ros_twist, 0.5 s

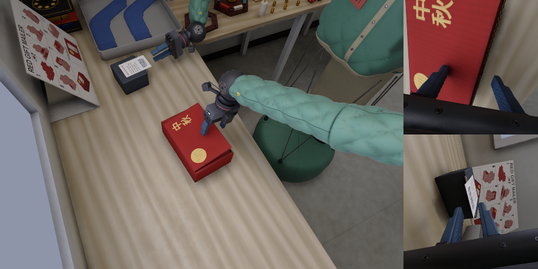R 756 -402 863, 99 10 -14, 14 1 99, 27. L 724 26 883, 24 1 -97, -97 -5 -24, 76. Base. Camera 1031 411 1694, -28 -41 -87, -87 49 5

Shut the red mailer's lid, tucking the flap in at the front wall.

right_twist: {linear: {x: 0.000, y: 0.000, z: 0.000}, angular: {x: 0.00, y: 0.00, z: 0.00}}
right_gripper: {position: 0.027}
left_twist: {linear: {x: -0.005, y: 0.000, z: -0.042}, angular: {x: 0.00, y: 0.15, z: 0.00}}
left_gripper: {position: 0.075}
cmd_vel: {linear: {x: 0.000, y: 0.000}, angular: {z: 0.000}}
